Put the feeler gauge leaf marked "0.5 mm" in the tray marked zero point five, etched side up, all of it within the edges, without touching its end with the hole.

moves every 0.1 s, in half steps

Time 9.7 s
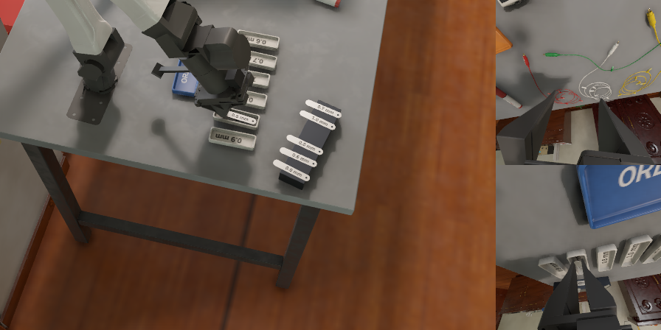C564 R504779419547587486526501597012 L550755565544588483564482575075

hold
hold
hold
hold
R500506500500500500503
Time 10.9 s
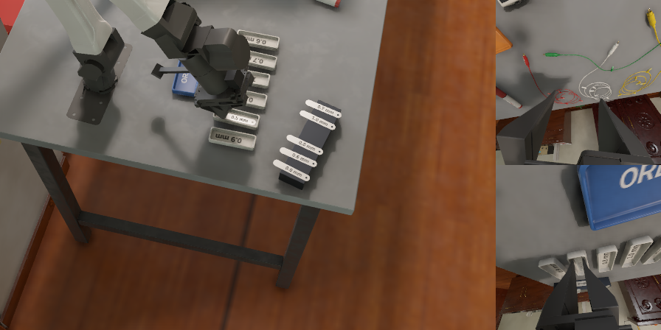C564 R504779419547587486526501597015 L550755565544588483564482575075

R503448500500500497500
R500434500501500499500
R493428502501500501526
R482422505502500507500
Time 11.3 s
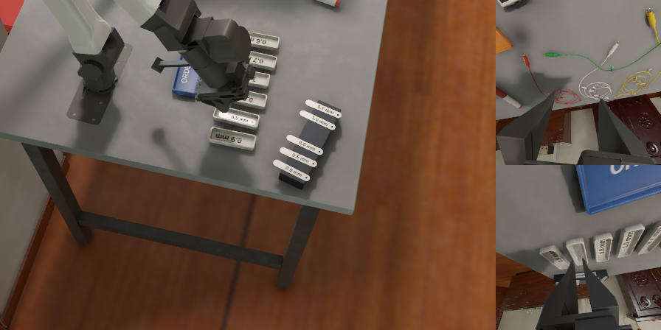C564 R505772418549586486526501597020 L550755565544588483564482575075

R472418507504500511540
R468412509504500511530
R469414510503498508516
R475426507502498504500
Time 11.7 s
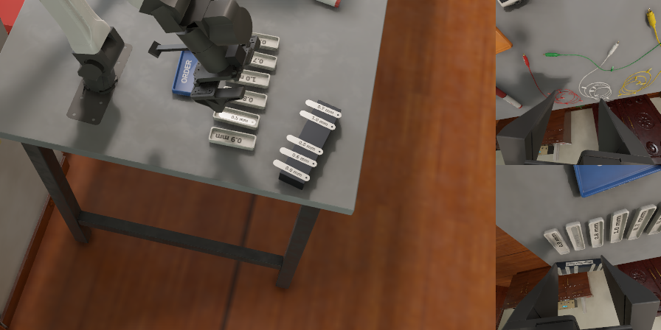C564 R504760419548587486526501597075 L550755565544588483564482575075

R482442505501498501500
R486462504
hold
hold
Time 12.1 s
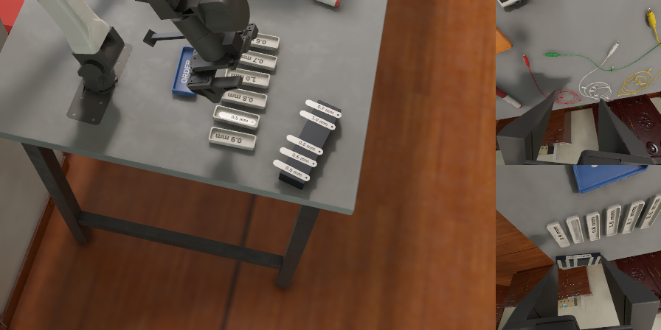C564 R503754419547587486526501597075 L550755565544588483564482575075

hold
hold
R500488500
hold
